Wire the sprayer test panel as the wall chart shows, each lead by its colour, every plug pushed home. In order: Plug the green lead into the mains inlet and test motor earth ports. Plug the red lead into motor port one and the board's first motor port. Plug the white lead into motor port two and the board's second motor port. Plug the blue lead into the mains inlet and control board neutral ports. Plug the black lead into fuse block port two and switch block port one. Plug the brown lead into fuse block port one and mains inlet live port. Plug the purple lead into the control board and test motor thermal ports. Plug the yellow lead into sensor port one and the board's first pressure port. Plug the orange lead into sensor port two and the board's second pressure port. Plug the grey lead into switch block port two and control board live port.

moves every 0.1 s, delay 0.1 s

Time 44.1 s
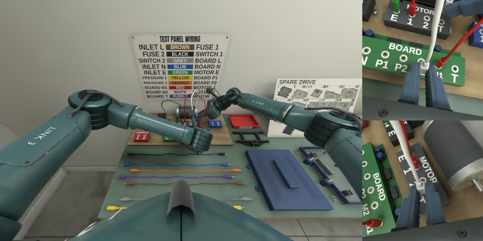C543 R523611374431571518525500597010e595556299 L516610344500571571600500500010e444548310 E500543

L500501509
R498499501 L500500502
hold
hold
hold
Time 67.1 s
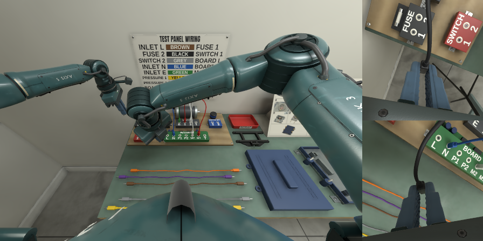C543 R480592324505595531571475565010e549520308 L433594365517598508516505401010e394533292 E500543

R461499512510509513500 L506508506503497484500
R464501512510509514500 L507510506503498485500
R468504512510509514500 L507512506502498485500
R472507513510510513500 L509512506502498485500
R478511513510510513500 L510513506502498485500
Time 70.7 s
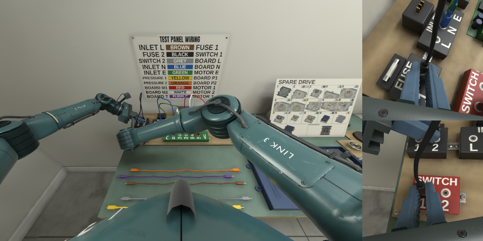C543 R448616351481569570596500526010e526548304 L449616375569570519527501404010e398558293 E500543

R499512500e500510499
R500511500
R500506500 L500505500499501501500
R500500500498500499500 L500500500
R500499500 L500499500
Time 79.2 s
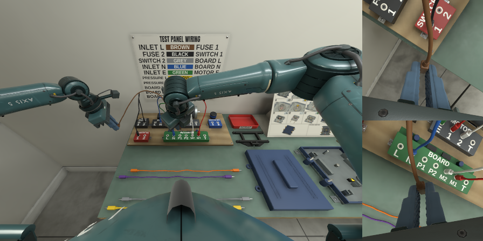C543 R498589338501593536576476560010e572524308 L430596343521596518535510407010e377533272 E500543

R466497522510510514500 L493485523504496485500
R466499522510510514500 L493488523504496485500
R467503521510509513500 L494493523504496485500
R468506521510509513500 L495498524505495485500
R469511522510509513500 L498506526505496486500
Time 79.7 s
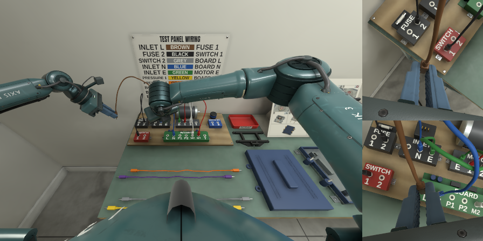C543 R481589350488583554590487541010e561529310 L426590356545585527544505410010e376536270 E500543

R471518524509509512500 L502514526504496487500
R478529527508508511500e478525500 L511527523503496488500e509516514
R485538530507506509500 L520538520503497490500e512520516
R490539529505503506500 L524541516502498494500e515521520
R493536527 L524536514
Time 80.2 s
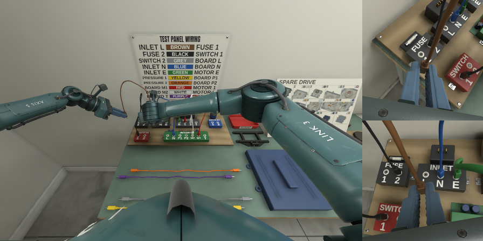C543 R469603364482572567596500527010e549541310 L432603368561571535550500413010e380544277 E500543

R494523525 L523522512
R494510523 L521509511
R497502514 L513502507
hold
R500500500
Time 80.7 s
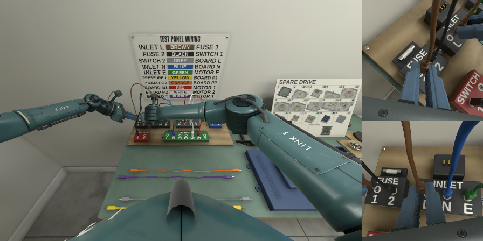C543 R466611374481571568596500526010e541550308 L441611374561571535551499414010e387550285 E500543

hold
hold
hold
hold
hold
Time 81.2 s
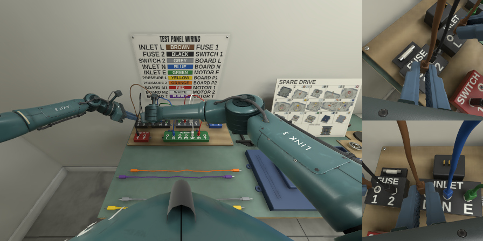C543 R466611375481571568596500526010e541550308 L441611374561571535551500414010e387549285 E500543

R501502501 L500502501
R502503502501500500500 L500504501
R502503501
R501503500 L500501500501500500500
R500504500 L500502500
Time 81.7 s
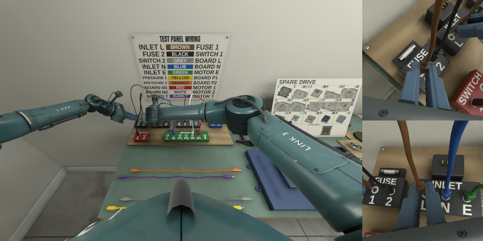C543 R467612375481570569596500526010e542550308 L441612374561571535551500414010e388550285 E500543

R500506500 L500505500
R500509500 L500510500
R500512500499500500500 L500513500
R500509499 L500509500
R500507499 L500507500499500501500
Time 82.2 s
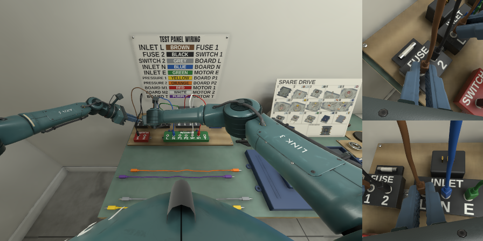C543 R467616375481570569596500526010e541552308 L441615374561570536551500414010e388552286 E500543

hold
hold
R500509500 L500509500
R500513500 L500513500499500501500
R500515500498500499500 L500515500
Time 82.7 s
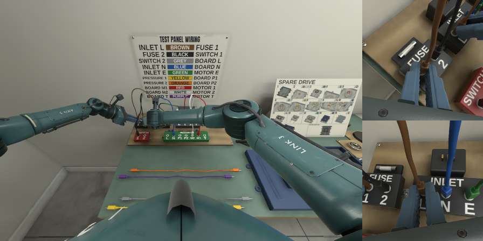C543 R467617376481569569596500526010e540553308 L441616375561570536551501414010e388553286 E500543

R500516500 L500517500
hold
L500512500
R500506500 L500506500
R500501500498500500500 L500501500499501501500
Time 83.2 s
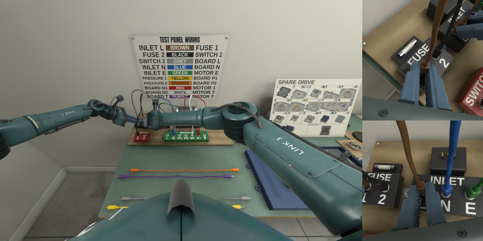C543 R466618376481569570596499526010e540554308 L441617375561570537551501414010e389554287 E500543

R500500500499500500500 L500500500
L500500500500500500500
hold
hold
R500500500500500500510 L500500500500500500510
R500500500500500500507 L500500500500500500507
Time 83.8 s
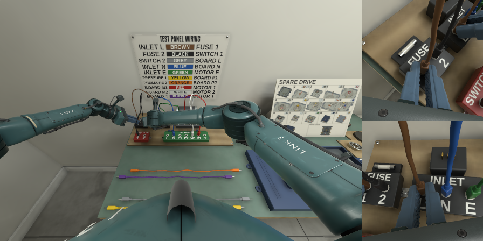C543 R467618375481570569596500526010e541554307 L441617374561570536550500414010e389553286 E500543

L500501500
hold
R501497497 L498497499
R503492492 L493491496
R505483485 L486483492
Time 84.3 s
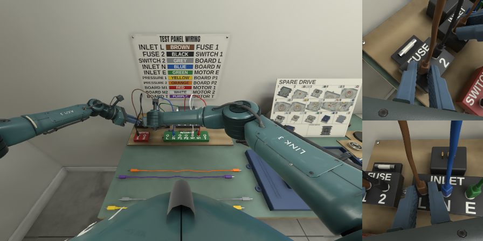C543 R467617374481570569596500526017e541553307 L441616374561570536550500414017e389553285 E500543

R506475479e517479506 L481474489
R507467474499499499500 L477465487499500501500
R509460470497498497500 L474459485499501503500
R512460469495496494500 L476459482498502506500
R517464470493494490500 L481463478497503510500
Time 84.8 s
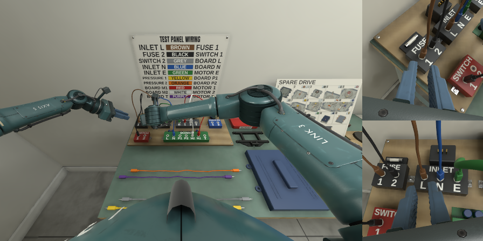C543 R470603363481571568596499528017e550543310 L431602368560572535550501413017e380545277 E500543

R521473474491492488500 L489473477496504513500
R522483479490491487500 L496485480495504515500e498481495
R522491482490490486500 L501496482495504515500e501485501
R522495483490490486500 L503503483495504515500e502488502
R523497482490490486500 L503508483495505515500
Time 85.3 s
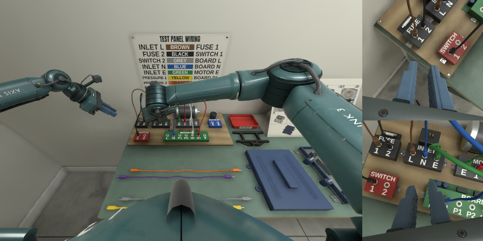C543 R480589350488584553589485543017e559529310 L425589357543586527544506410017e377535271 E500543

R524500482489491486500 L504511483496505515500
R525503481489491486500 L506514483496504515500
R526504481490490486500 L506516483496504516500
R527506481490490486500 L507516482495504516500
R527508481490490486500 L508516481495504515500
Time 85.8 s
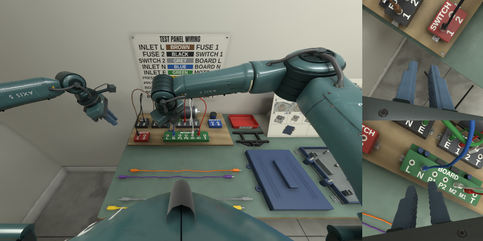C543 R493589340502594535574475562017e564525309 L428596348519597517534510407017e379532274 E500543

R529509480490491486500 L508515479496504515500
R530509479490491486500 L508514477496505515500
R530510479490491486500 L509512477496505515500
R530511480489490487500 L509511476495504515500
R530513480489490487500 L510510475495504515500e515494517
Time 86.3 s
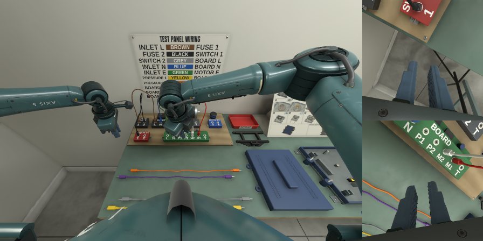C543 R508594328521596519554472579017e568525309 L432603336491599509524511403017e384530281 E500543

R531514480490490486500 L510509474496504515500e519493519
R530514480490490486500 L509509474496504515500
R528514480490491486500 L508509474495504515500
R527515481490491486500 L508509475495504515500
R526515482490490487500 L508509476496504515500
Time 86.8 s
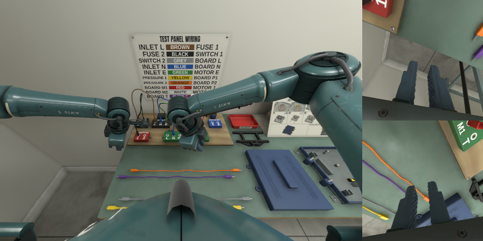C543 R524601318542591507532478592017e571527309 L436608323464593503514509401017e393528291 E500543

R525515482490490487500e496505501 L507509477496504515500
R525516482490490487500 L506509477496504516500
R527518481490491487500 L507510475495504515500
R531522479490491487500 L508513472495504514500
R530524480492492489500 L508515473496503512500
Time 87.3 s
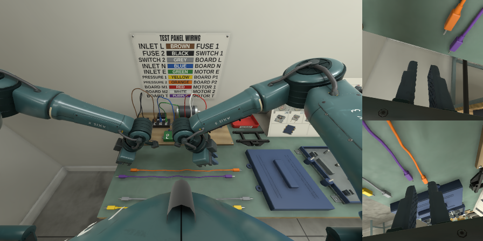C543 R537609308562579501510491599017e569531309 L440612310440580500504504400017e409530302 E500543

R524524484494495493500 L506517477498502508500
R515518490497497496500 L504513486499501504500
R507509496 L502507494
hold
L500500500500500500500
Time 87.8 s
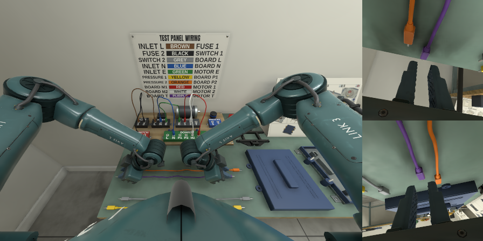C543 R548619301571570500501500600017e570538310 L443619300430571500500500400017e420538307 E500543

hold
R502503500 L498503500
R507509500499501500500 L494508500e500501501
R509512500 L492512500
R506512500 L495512500
R503511500 L497511499
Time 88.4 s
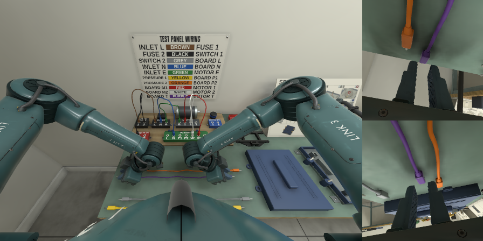C543 R550623301571570498502500600017e571540310 L441623300429571500500500400017e419540307 E500543

R501508500 L499508500500500500500
R500505500 L500505500
L500502500
hold
R500500500500500500483 L500501500500500500483
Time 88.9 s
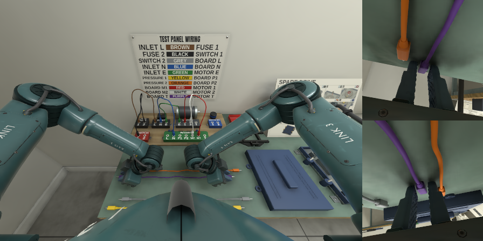C543 R551627301571570499502500600017e571542310 L440626300429571500501500400017e420542307 E500543

hold
hold
hold
R500498500 L500499499
R501487503500500501500 L502492499
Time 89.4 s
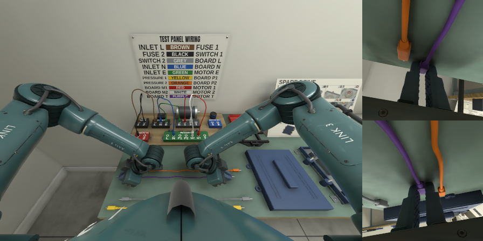C543 R551627301571570499502500600010e571542310 L440626300429571500500500400010e420542307 E500543

R501475508501500502500 L506484499501499499500
R503465515501501505500 L513482499503497496500
R504459521501501507500 L518485499505495493500
R505459526501501510500 L522489498507493491500
R504462527502502512500 L523493498508491490500
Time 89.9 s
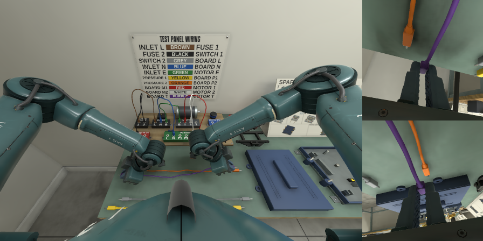C543 R552613306566575499502499600010e579531307 L445620300433575500504504400010e419538307 E500543

R504466526502502513500 L522496499508491489500
R504469525502501514500 L522498500509491488500
R504472524502502514500 L523498502510490487500
R503475525502502514500 L525497504510490487500
R503478525502502515500 L526497506509490487500
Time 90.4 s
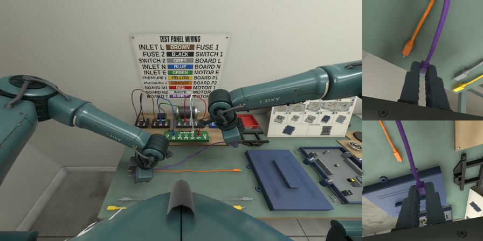C543 R555595320545589500506497600010e597520298 L457617299450587504523518404010e418537306 E500543

R502481525502502515500 L527497507509491487500
R502484524502502515500 L529496510510491487500
R501487524502502514500 L531495513510491487500
R500490524502502514500 L531494515510490488500
R499492523502502515500 L532494516510490488500e510499504
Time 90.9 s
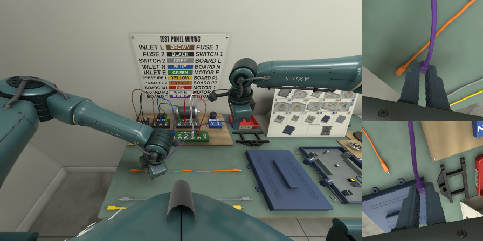C543 R556585333519598502511495599009e607520291 L472615304470595513545526414010e419538306 E500543

R498495523502501515500 L534493518510490487500e511499503
R497497523502501515500e507508495 L535493519510491487500e511501503
R496501522502502515500 L534493520510491487500e513504503
R495500522503502515500 L534491522510490487500e514502504
R494504521502502515500 L535492522510490487500
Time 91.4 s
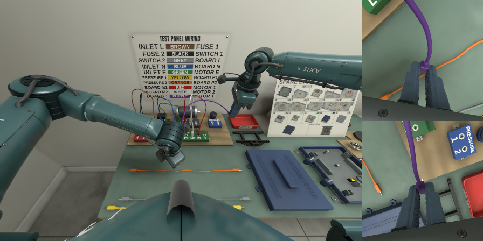C543 R555582345491599506515495599009e611523288 L490611314489596527565527429010e425537308 E500543

R493504521502502515500 L535492523510491487500
R491507521502502515500 L535494522510491488500
R490507521503502515500 L534493523510491488500
R490508520503502515500 L534493523510491487500
R490509519502502515500 L533494523510490487500
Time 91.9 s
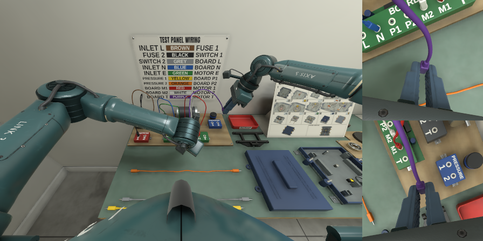C543 R551586357465593511520496598009e612531289 L509608325504590543582521447010e434542310 E500543

R488511519502502515500 L532496522510490487500
R487513519502502515500 L530498522510491487500e520510500
R486518519502502514500 L529504524510491488500e520510500
R483523518502502513500 L527508525509492489500e520514499
R478531514502501512500 L518510518508493490500
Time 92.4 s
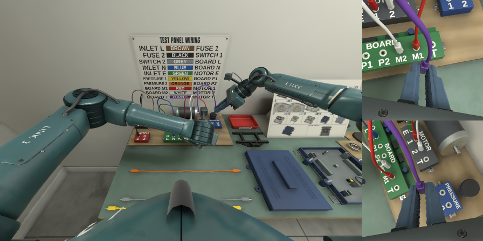C543 R545592367442580516524499597009e609541292 L526607338515579560594508466010e445547310 E500543

R474536511502501510500 L507509510506494492500
R473538507 L501508504504497496500
R474534506500501502500 L500505505
R475521506 L502503512
R477509506 L504503518
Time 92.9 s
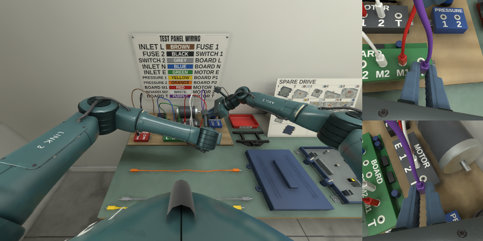C543 R532610373432571518526500597009e600555297 L531610344518571569597500474010e448552310 E500543

R485502504 L504502514
hold
L500499500500500499500
hold
hold
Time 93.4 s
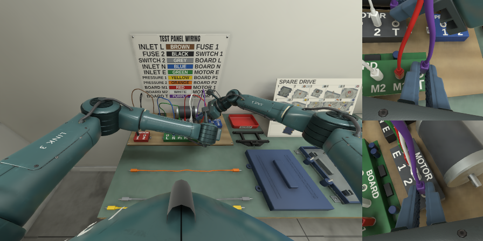C543 R526612375432571518526501597009e595556299 L532611349518571568597500474010e449553309 E500543

hold
hold
R499501500 L500502500
R499502500 L500504501
R499504500 L501506500
R500505500501500500500 L500506500
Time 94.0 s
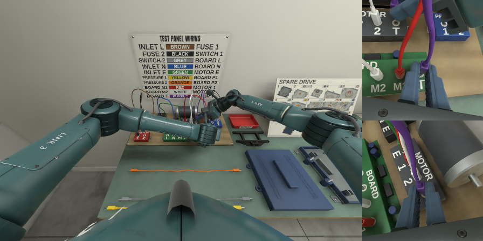C543 R525613375432571518526501597009e595556299 L532612349518571568597500474010e449553309 E500543

R500509500e498501501 L500509500
R500512500 L500512500
R501510500500500499500 L500510500
L500508500499500501500
hold
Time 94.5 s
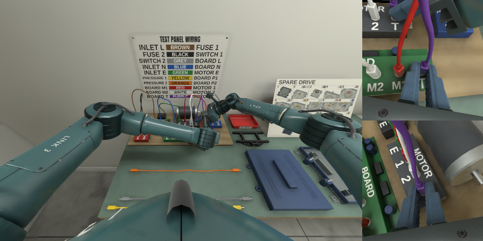C543 R525616375431570519526499597009e594558300 L532616350518570569597500475010e450556309 E500543

hold
R500509500 L499509500
R500513500499500498500 L499513500498500500500
R500515500 L499515500
R501516500 L500516500496500501500
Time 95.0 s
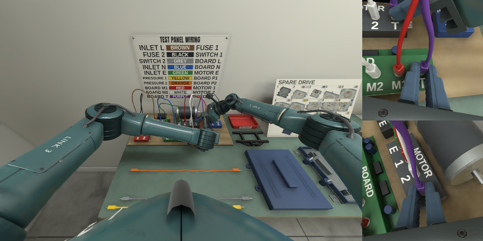C543 R525617375432571519526499596009e594558300 L532617350518570569597500475010e450557309 E500543

R501514500 L500513500
R500512500 L500512500
R500506500499499499500 L500507500498500501500
R500501500 L500501500
R500500500 L500500500499501500500
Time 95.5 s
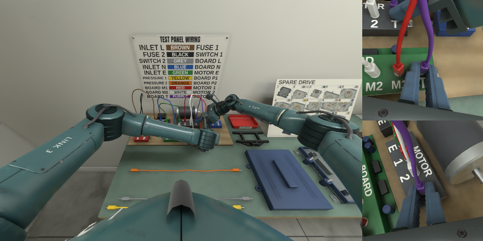C543 R525618375431570518526500597009e594559300 L532617350518570569597500475010e451557309 E500543

R500500500500500500500
L500500500500500500500
hold
R500500500500500500510 L500500500500500500510
R500500500500500500507 L500500500500500500507
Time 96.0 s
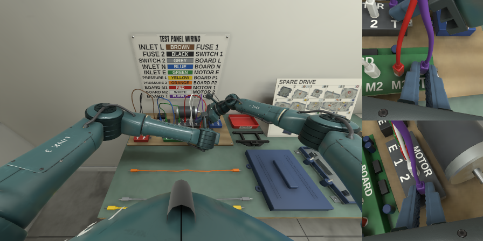C543 R525618374431570518526500597009e594559299 L532617349518570569597500474010e450557308 E500543

L499501500
hold
R501499500 L500500499
R505494499 L499494495
R511487497 L498488490e497491502
